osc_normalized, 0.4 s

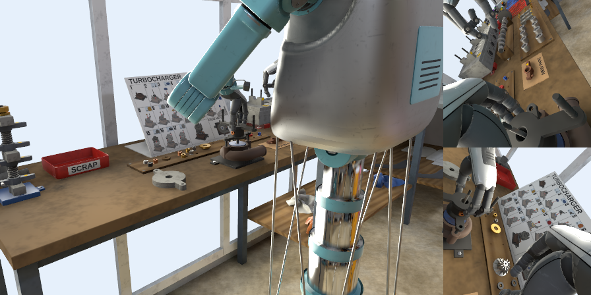R 404 -216 202, 0 0 -100, 71 70 0, 11, tips 15 29 124, 15 65 125, 6 44 75. L 387 -6 124, 0 0 -100, -37 93 0, 49, tips 15 -15 124, 24 -79 125, 6 -79 125. Base. Camera -413 838 406, 69 -66 -30, -69 -72 0

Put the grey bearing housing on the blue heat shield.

[0.000, 0.000, 0.000, 0.000, 0.000, 0.000, 0.77, 0.000, 0.000, 0.000, 0.000, 0.000, 0.000, 0.000, 0.000, 0.000, 0.000, 0.004, -0.114, 0.000, 0.000, 0.000, 0.30, 0.000, 0.000, 0.000, 0.000, 0.000, 0.000, 0.000, 0.000, 0.000, 0.000, 0.000, 0.000]
